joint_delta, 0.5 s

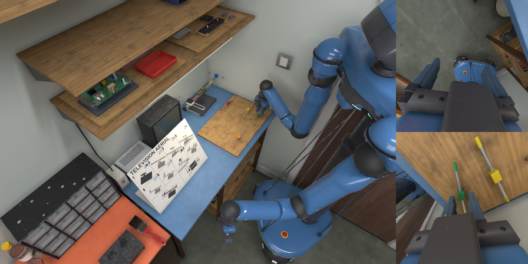R joints 62 -8 122 0 -114 -89, 218 -477 58, 1 -2 -100, 45 -89 2, 30. L joints 6 17 96 0 -113 -6, 528 260 76, 0 0 -100, 0 -100 0, 94. Torso joints 683. Base. Camera 628 592 1196, 1 -63 -77, -100 4 -4

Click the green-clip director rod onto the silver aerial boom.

R501495468504528506500 B500500500
